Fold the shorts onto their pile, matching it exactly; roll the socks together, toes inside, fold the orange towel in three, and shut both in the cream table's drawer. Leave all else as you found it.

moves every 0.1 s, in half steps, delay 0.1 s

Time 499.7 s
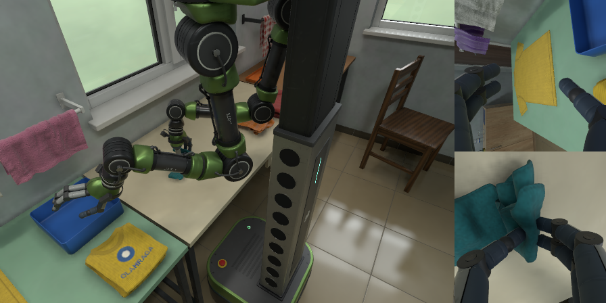C538 R444693493515590541531456584011t500486645i512515647m488513646e527640498 L385648372414544474536588530071t500544646i512456647m488457647e499641415

R495506481527496490500
R495506481528496491500
R497508482528496491500
R497510482528494491500
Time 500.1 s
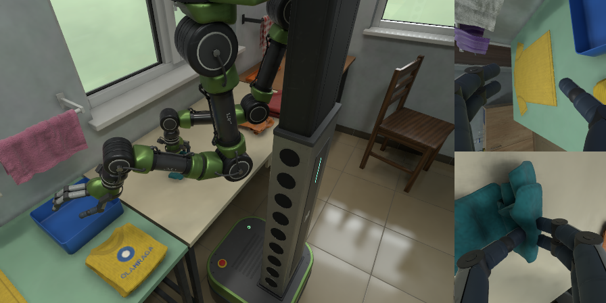C538 R442694490519579559525438575011t500486645i512515647m488513646e519638493 L385648372414544474536588530071t500544646i512456647m488457647e499641415

R498512483528494491500
R498512483525492493500
R499512486519494495500
R499510490513494498500
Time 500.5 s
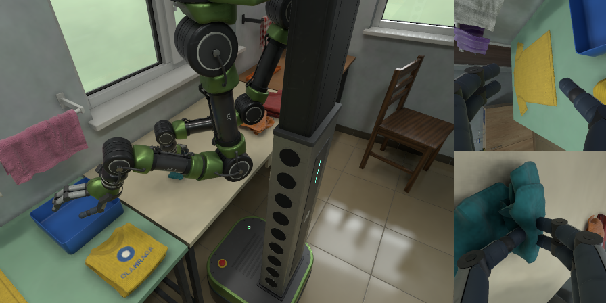C538 R442696487520568570519427565011t500486645i512515647m488513646e515636489 L385648372414544474536588530071t500544646i512456647m488457647e499641415

R500508493508496498500
hold
hold
hold
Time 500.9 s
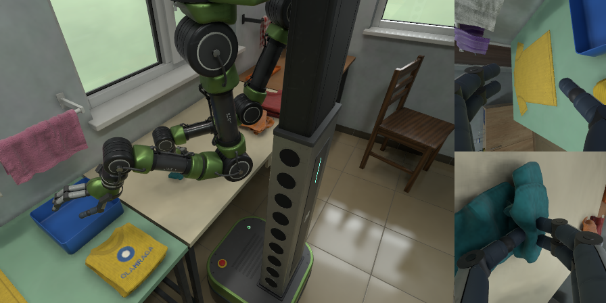C538 R441697486520564574517423562011t500486645i512515647m488513646e513635487 L385648372414544474536588530071t500544646i512456647m488457647e499641415

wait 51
R501502498
R501504498t500500501m500501500
R500504496496498502500t500499501i500500499
R502500497491498504500t500496501i500503500m500503501
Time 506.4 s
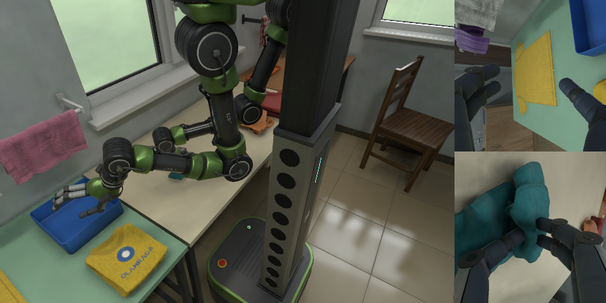C538 R441698486520565574517424563011t500486645i512515647m488514646e513635487 L385648372414544474536588530071t500544646i512456647m488457647e499641415

R504498498486500504500t500495500i500504500m500504500
R503496499482500503500i500503500
R501496498481500505500t500495500i500504500m500505500
R502494497478500506500
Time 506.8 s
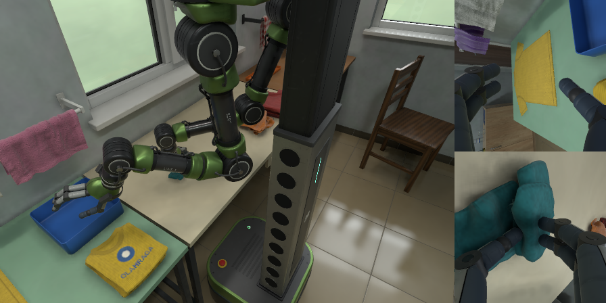C538 R441698485518571568518430569019t500481645i512518647m488517646e515636489 L385648372414544474536588530071t500544646i512456647m488457647e499641415

R503496495478500506500t500495500i500505500m500505500
R500496496475500507500
R499498495475500507500t500495500i500504500m500505500
R501498494475500507500i500503500
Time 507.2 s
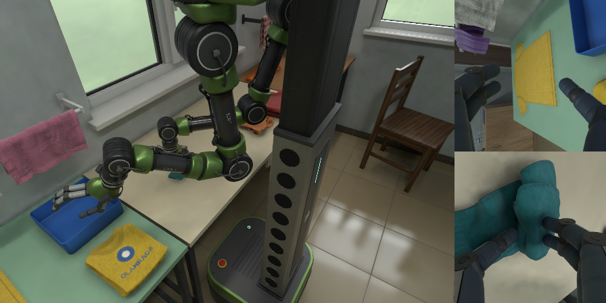C538 R441698484515581557520441578029t500476646i512523647m488522646e518638491 L385648372414544474536588530071t500544646i512456647m488457647e499641415

R501498494475500507500t500496500i500504500m500504500
R501496494475500507500t500497500i500504500m500503500
R502496497473500507500m500503500
R501496498471500506500t500498500
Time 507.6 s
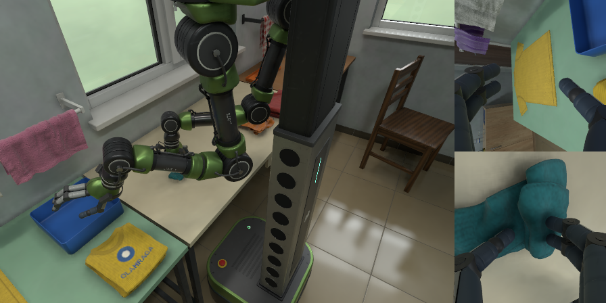C538 R441698482511589544523455586038t500472646i512527647m488527647e522639494 L385648372414544474536588530071t500544646i512456647m488457647e499641415

R501498498470500508500
R501496498470500508500
R503494499472500509500
R502490501473500507500
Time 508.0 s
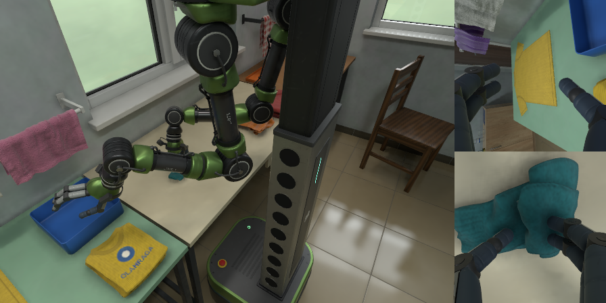C538 R440697481507596526524473593040t500471646i512528647m488528647e526640497 L385648372414544474536588530071t500544646i512456647m488457647e499641415

R502484501478502506500
R502478501482500503500
R503476502485500503500
R502476504486500504500
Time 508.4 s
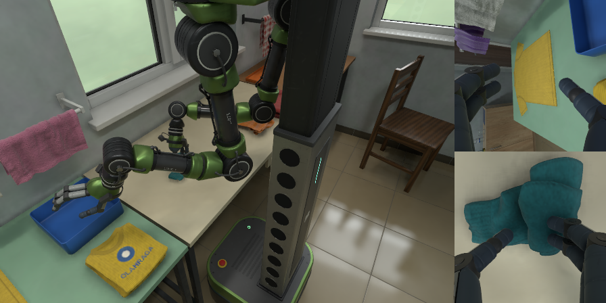C538 R440694481503599513525487596041t500471646i512528647m488528647e529641499 L385648372414544474536588530071t500544646i512456647m488457647e499641415

R502478504486500504500
R503480502488500505500
R503482502489500503500
R503488502
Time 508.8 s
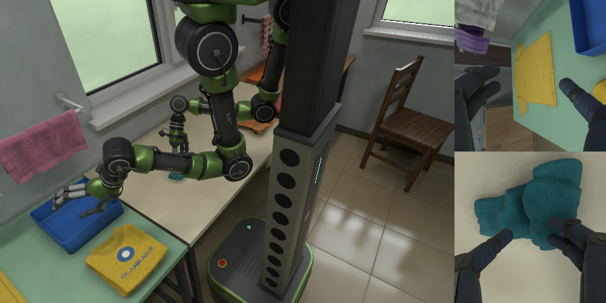C538 R440690481501600504525496597041t500471646i512528647m488528647e531641500 L385648372414544474536588530071t500544646i512456647m488457647e499641415

R502492501
hold
R502498501499500502500
hold
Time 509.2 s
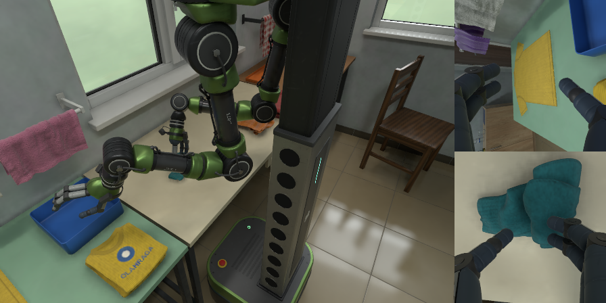C538 R440689482501600502525498597041t500471646i512528647m488528647e530641500 L385648372414544474536588530071t500544646i512456647m488457647e499641415

hold
hold
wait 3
R504494505496500500500t500499500i500501500m500501500
R505490512493500500500
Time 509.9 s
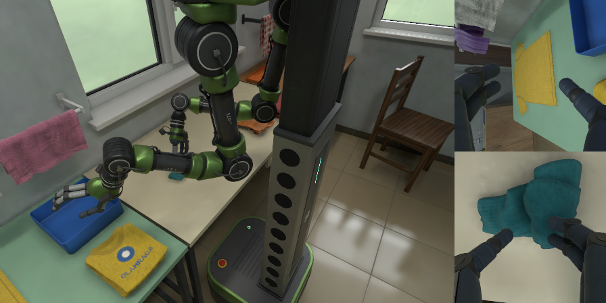C538 R440689482500600502525498597041t500471646i512528647m488528647e531641500 L385648372414544474536588530071t500544646i512456647m488457647e499641415

R507486520487502502500
R509486528484502504500t500499500i500502500m500502500
R511488536480502507500t500499500
R512492539477502508500t500498500
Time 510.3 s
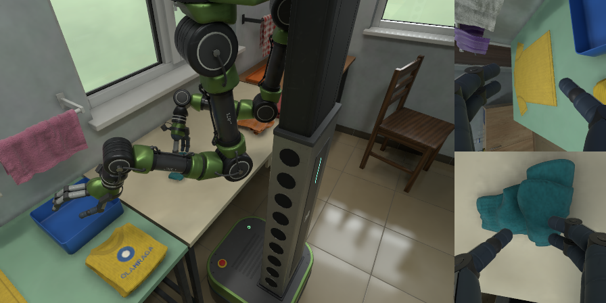C538 R441687486498600492526509596043t500469646i512530647m488530647e533641501 L385648372414544474536588530071t500544646i512456647m488457647e499641415

R512500539478502506500
R511504536481500505500t500499500
R509506528486500504500
R509506521489500503500
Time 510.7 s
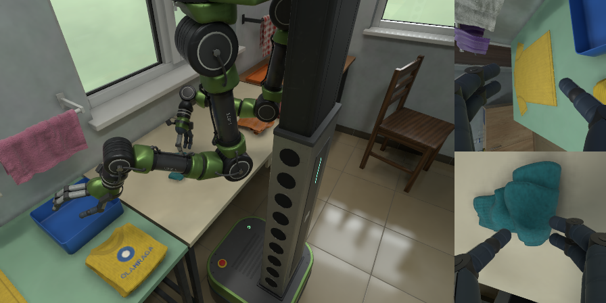C538 R443687493494598479526522594045t500468646i512530647m488530647e535642503 L385648372414544474536588530071t500544646i512456647m488457647e499641415

R505504512
R503502506
hold
hold
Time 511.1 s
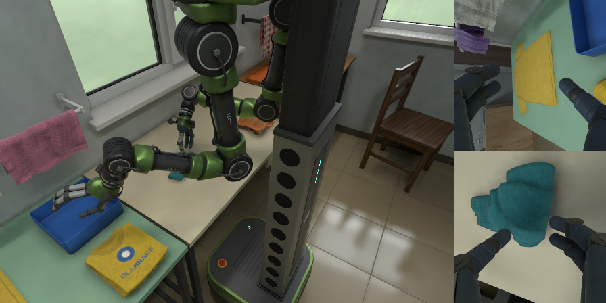C538 R444688494494597477526524593045t500468646i512530647m488530647e536642503 L385648372414544474536588530071t500544646i512456647m488457647e499641415

R504502500499502502500i500501500m500501500
R505508503497506501500t500499500
R509514505496510502500
R509518508495512501500i500501500m500501500
R509522508494514503500t500499500m500501500
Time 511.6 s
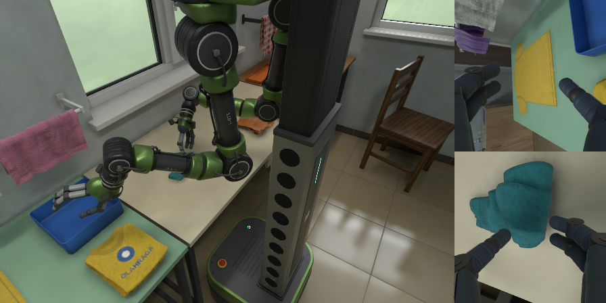C538 R444689494492597475529526592046t500468646i512531647m488531647e537642503 L385648372414544474536588530071t500544646i512456647m488457647e499641415

R509524508492514502500
R507526504494512503500
R506526501495510501500
R503526499496506502500
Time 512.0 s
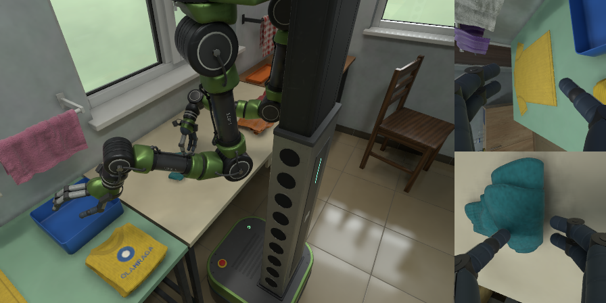C538 R445694496488595472537531588048t500467646i512532647m488532647e541642502 L385648372414544474536588530071t500544646i512456647m488457647e499641415

R503526499t500501500m500499500
R503526499
R501524498
R501518498
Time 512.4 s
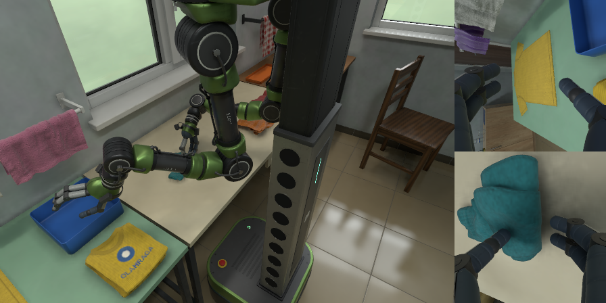C538 R445699496487595471538532587047t500467646i512532647m488531647e541642502 L385648372414544474536588530071t500544646i512456647m488457647e499641415

R501512498
hold
hold
Ri500499500
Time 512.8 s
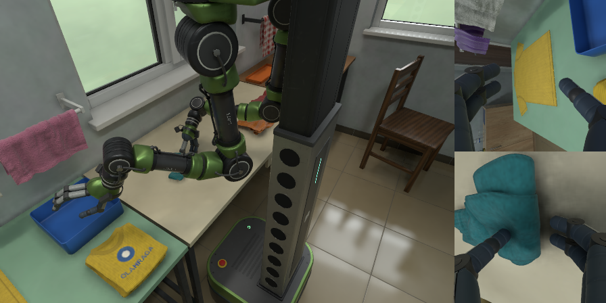C538 R445701495487595471538532587047t500467646i512532647m488531647e541642502 L385648372414544474536588530071t500544646i512456647m488457647e499641415

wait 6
R501502498496500502500t500502500i500498500m500499500
R499502497494500503500t500506499i500495499m500495499
R500500496494500503500t500503500i500498500m500498500
R500500496494500503500t500509498i500493499m500493499
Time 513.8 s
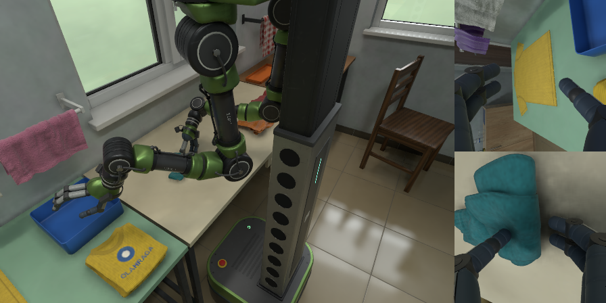C538 R445702495486594469538534586044t500469646i512529647m488530646e541642502 L385648372414544474536588530071t500544646i512456647m488457647e499641415

R500500496494500503500t500516495i500487497m500488497
R500500496494500503500t500502500i500497500m500498500
R500500496494500503500t500501500i500499500m500499500
R500500496494500503500t500506499i500495499m500495499
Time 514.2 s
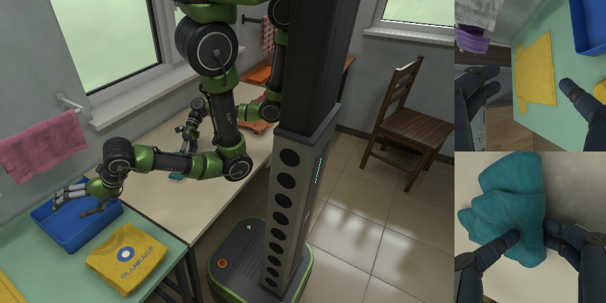C538 R445702494484592465537538585024t500480643i512520645m488521645e541642502 L385648372414544474536588530071t500544646i512456647m488457647e499641415

R500500496491500504500t500515495i500488497m500488497
R499500497491500504500t500520492i500484494m500484495
R501500498491500504500t500518493i500485495m500485496
R501500498491500504500t500513495
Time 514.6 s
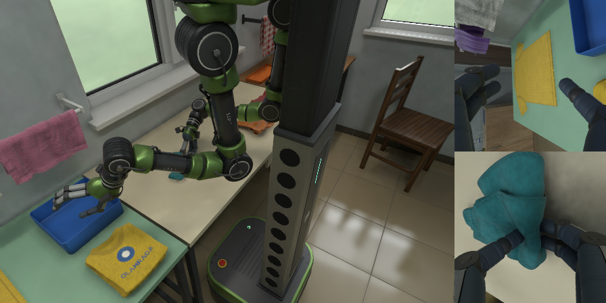C538 R444702494482590460536543582011t500486641i512515644m488515644e541642502 L385648372414544474536588530071t500544646i512456647m488457647e499641415

R502500497491500504500t500512496i500489497m500490497
R500500496491500504500t500515494i500488496m500488496
R500500496494500503500i500487496m500488496
R500500496494500503500
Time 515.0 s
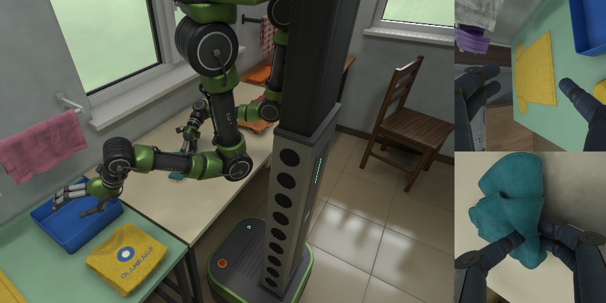C538 R444702493480587455535549580009t500487642i512513644m488514644e540642503 L385648372414544474536588530071t500544646i512456647m488457647e499641415

Ri500488496
Rt500514494m500489496
Rt500513495i500490497m500490497
Rt500512495m500491497
Ri500491497
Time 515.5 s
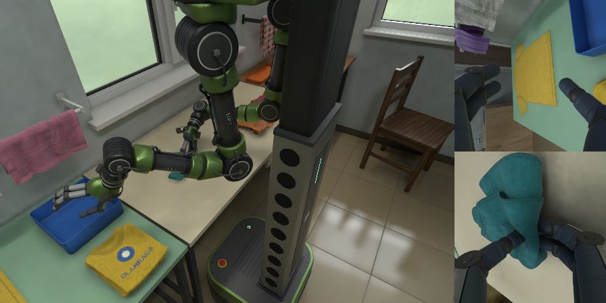C538 R444702492479586453534552578010t500486643i512513645m488513645e540642503 L385648372414544474536588530071t500544646i512456647m488457647e499641415

Rt500511496m500492497
Rt500510497i500492498m500493498
Rt500509497i500493498
R501496498504500498500m500494498
R500490496509500496500t500508497i500493498m500494498
R500486493515500495500t500507498i500494498m500495499
R500482493520498493500i500495498
R499478490524498491500t500506498m500495499
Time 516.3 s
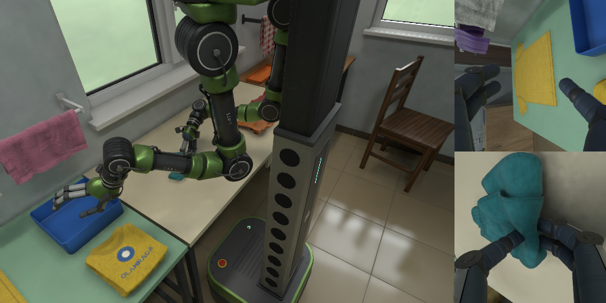C538 R444700492481588457536547581011t500486644i512513646m488514645e540642502 L385648372414544474536588530071t500544646i512456647m488457647e499641415

R497476489528498488500i500495499m500495499
R495478488529498489500t500504499i500496499m500496499
R495480485529498489500m500497499
R496484484529498489500t500503500i500497499
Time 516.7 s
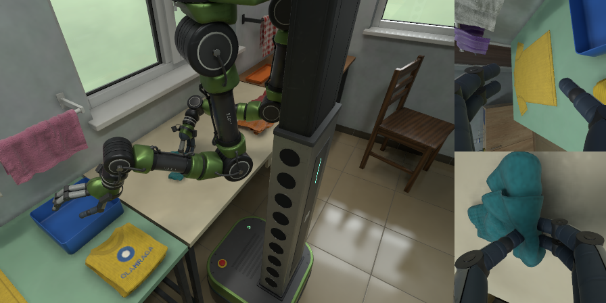C538 R443697491488595472537530588011t500486644i512514646m488514646e540642502 L385648372414544474536588530071t500544646i512456647m488457647e499641415

R496486484529498486500t500502499m500498499
R496486484530498487500t500502500i500498500
R496488484529498489500t500501500m500499500
R497490482529498489500t500501500i500499500m500499500
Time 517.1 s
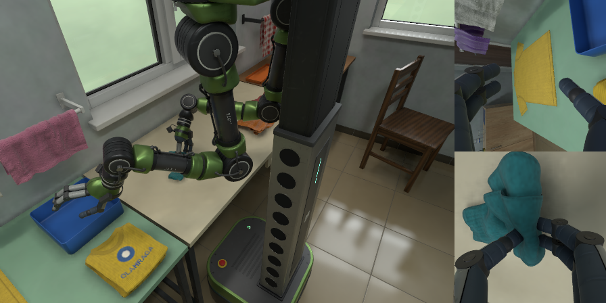C538 R442694488497600493537508592013t500485645i512515647m488515646e536642501 L385648372414544474536588530071t500544646i512456647m488457647e499641415

R497492482529498489500t500501500
R495492481529498489500t500501500m500499500
R493494480529500489500
R494494478529500489500t500501500
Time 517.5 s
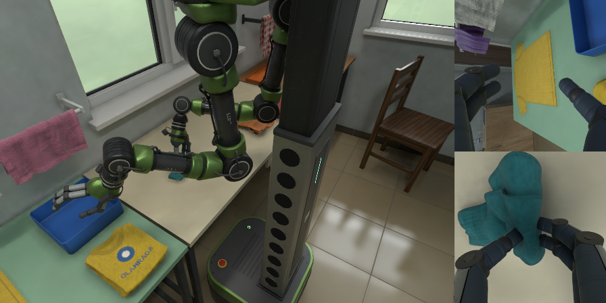C538 R441693485504599511536488592014t500484645i512515647m488516647e531641499 L385648372414544474536588530071t500544646i512456647m488457647e499641415

R494496478529498489500
R494496478529498489500t500501500
R496500479529498489500
R496500479529498489500
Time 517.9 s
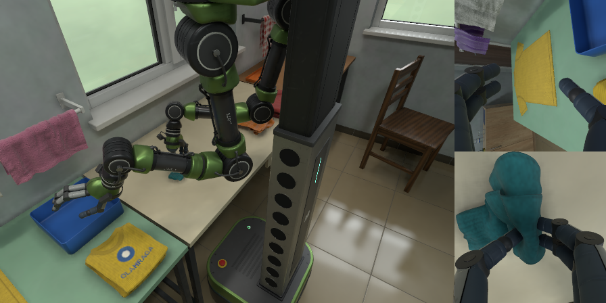C538 R440693482510596527534471589015t500484646i512515647m488516647e525640497 L385648372414544474536588530071t500544646i512456647m488457647e499641415

R496502479529498489500
R496504479529498489500
R495506481529498489500
R495506481529498489500
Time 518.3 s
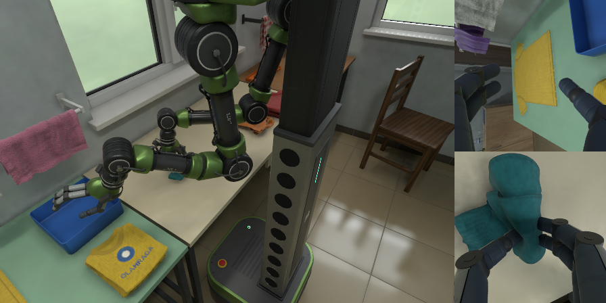C538 R439693478517587547530450581015t500484646i512515647m488516647e516637491 L385648372414544474536588530071t500544646i512456647m488457647e499641415

R495508481529498489500
R496512479531496490500
R495514481528496491500
R497514482526496492500
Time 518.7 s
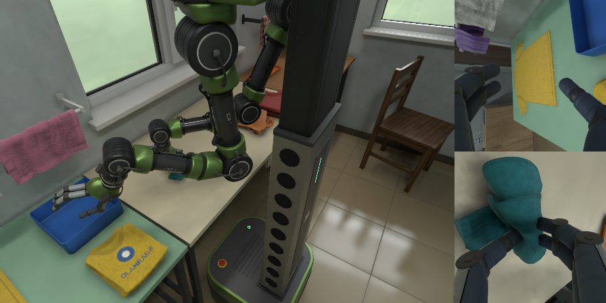C538 R438695475522575563524433570015t500484646i512515647m488515647e508633484 L385648372414544474536588530071t500544646i512456647m488457647e499641415

R496512486520496493500
R500510488514498496500
R501508494508498498500
R502504497
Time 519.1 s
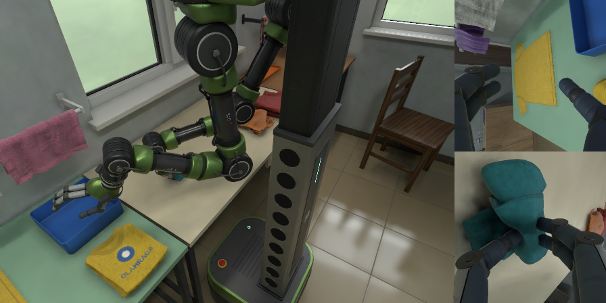C538 R437697473524566571520425563014t500484646i512515647m488515647e504630480 L385648372414544474536588530071t500544646i512456647m488457647e499641415

hold
hold
R503500499500500500500
hold
hold
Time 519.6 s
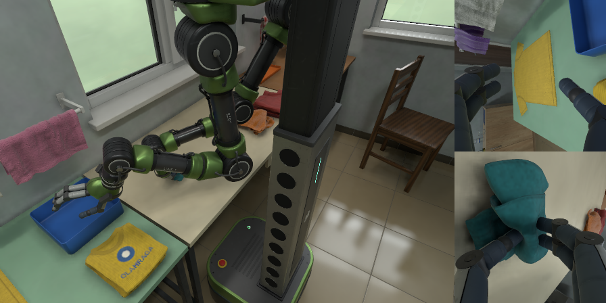C538 R437698472524564573520423561014t500484646i512515647m488515647e503629479 L385648372414544474536588530071t500544646i512456647m488457647e499641415

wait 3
R502502501
R501504498
R502502497496500502500t500500499i500499500m500500499
R502500497494500503500t500498500i500502500m500502500
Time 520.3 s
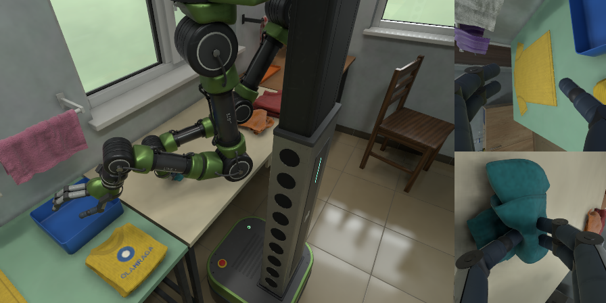C538 R436698472523565573520424562014t500484646i512515647m488515647e503629479 L385648372414544474536588530071t500544646i512456647m488457647e499641415

R502498497489500503500t500496500i500504500m500504500
R502496497486500504500t500496500i500505499m500504500
R502496497483500506500t500495500i500506499m500504500
R502496497482500508500i500504500m500503500
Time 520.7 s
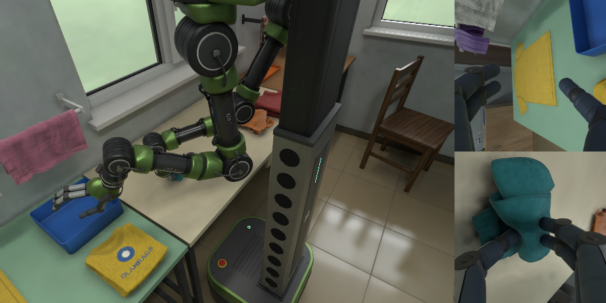C538 R436698471522570568521429567022t500480645i512519647m488519647e504630481 L385648372414544474536588530071t500544646i512456647m488457647e499641415

R500496496480500507500t500496500i500504500m500504500
R500496496477500508500t500496500i500504500m500504500
R500496496475500507500t500496500m500504500
R500498496474500508500t500496500i500504500m500504500
